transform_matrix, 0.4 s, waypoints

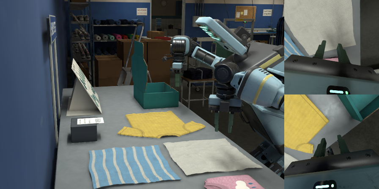R 416 -184 169, -1 0 -100, -34 -94 0, 35. L 347 409 125, 0 0 -100, -94 34 0, 35. Base. Camera 698 1442 515, -5 -97 -24, -100 5 0
right matrix: 0.942 -0.336 -0.006 0.416 -0.336 -0.942 0.000 -0.184 -0.006 0.002 -1.000 0.169; gripper: 0.035
left matrix: -0.341 -0.940 -0.003 0.347 -0.940 0.341 0.002 0.409 -0.001 0.004 -1.000 0.125; gripper: 0.035
base: 0.000 0.000 0.000

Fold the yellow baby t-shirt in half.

right matrix: 0.995 -0.100 -0.005 0.429 -0.100 -0.995 0.004 -0.170 -0.005 -0.003 -1.000 0.128
left matrix: -0.557 -0.830 -0.009 0.348 -0.830 0.557 0.002 0.255 0.004 0.009 -1.000 0.107
